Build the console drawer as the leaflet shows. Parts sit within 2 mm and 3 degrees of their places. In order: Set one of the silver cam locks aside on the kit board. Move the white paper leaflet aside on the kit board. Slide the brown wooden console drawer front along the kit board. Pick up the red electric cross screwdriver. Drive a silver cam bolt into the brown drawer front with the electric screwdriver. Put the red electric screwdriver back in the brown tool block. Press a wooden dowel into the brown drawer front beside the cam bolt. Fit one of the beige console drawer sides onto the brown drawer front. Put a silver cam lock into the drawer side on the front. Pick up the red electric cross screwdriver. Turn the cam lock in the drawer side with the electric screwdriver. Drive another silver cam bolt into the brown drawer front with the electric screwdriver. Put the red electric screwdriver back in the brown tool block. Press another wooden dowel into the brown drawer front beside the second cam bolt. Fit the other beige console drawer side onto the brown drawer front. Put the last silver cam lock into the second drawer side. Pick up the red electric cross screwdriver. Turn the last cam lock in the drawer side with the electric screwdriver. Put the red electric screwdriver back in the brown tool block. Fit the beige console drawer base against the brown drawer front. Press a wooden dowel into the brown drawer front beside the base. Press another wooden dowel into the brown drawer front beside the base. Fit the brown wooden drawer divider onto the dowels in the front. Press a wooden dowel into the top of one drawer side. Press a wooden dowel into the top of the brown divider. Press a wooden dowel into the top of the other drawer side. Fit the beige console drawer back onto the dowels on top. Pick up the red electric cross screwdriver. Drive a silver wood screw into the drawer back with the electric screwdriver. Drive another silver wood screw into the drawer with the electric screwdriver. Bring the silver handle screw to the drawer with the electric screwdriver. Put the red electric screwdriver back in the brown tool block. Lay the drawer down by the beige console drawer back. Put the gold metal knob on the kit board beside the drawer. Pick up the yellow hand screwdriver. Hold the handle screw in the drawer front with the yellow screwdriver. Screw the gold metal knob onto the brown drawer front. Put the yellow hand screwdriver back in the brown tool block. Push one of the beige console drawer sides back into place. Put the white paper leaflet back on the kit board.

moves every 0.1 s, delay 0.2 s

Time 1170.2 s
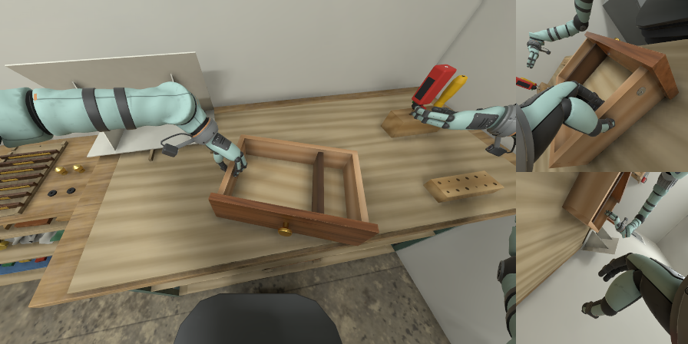C553 R605570352471525592404494472052t513507604i518571605m504572605e616589259 L480599326500600500402500521009t513472604i518451606m503451605e398539295 E500542

Lt505465480
hold
hold
L497499487500495500500
L496499475500491500500
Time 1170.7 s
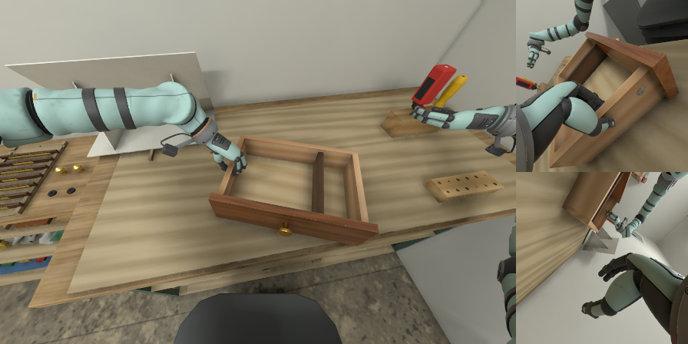C553 R605570352471525592404494472052t513507604i518571605m504572605e616589259 L480599326500600500402500521008t513472604i518452606m505451605e398539295 E500542

L496499468500490500500e487486488
L497498466500490500500
L499498466500490500500
L500499466499489500500
